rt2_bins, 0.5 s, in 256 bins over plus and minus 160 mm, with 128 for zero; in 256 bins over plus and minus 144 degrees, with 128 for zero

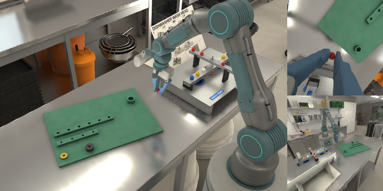R 563 121 163, 9 5 -99, 89 44 10, 16. Base. Camera -402 640 1041, 69 -32 -64, -42 -91 1

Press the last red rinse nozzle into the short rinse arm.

0 129 35 145 128 128 130 255 128 128 128
